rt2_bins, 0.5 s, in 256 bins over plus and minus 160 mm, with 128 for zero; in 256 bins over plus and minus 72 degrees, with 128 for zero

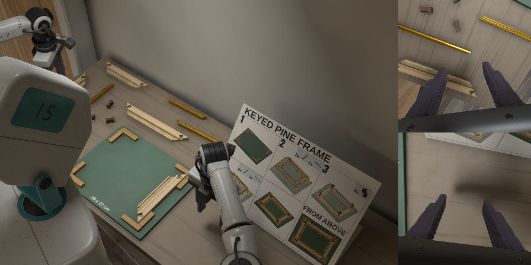R 450 -80 939, 0 0 -100, 32 -95 0, 64. L 275 557 1002, 0 0 -100, -64 -77 0, 64. Base. Camera 56 -652 2071, 35 56 -75, 84 -54 -1

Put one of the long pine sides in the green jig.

0 128 128 128 128 128 128 127 160 192 97 128 128 195 128 128 128 128
